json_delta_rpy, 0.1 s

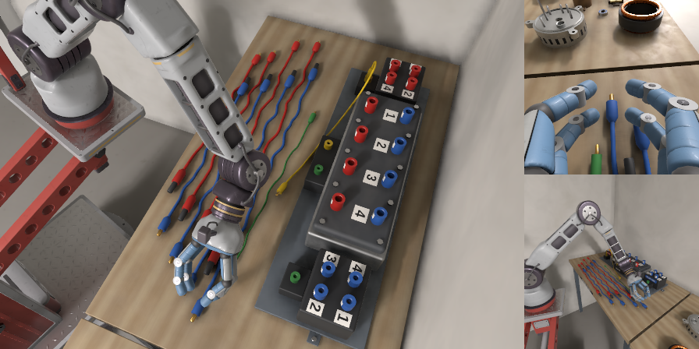R 135 -590 67, -81 -23 -54, -26 97 -2, 31, tips 18 -23 147, 18 23 147, -18 23 147, -18 -23 146. Base. Camera 30 -827 852, 41 34 -85, 64 -77 1

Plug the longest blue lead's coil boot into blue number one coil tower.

{"arm": {"position": {"x": -0.1, "y": -0.1, "z": -1.5}}}
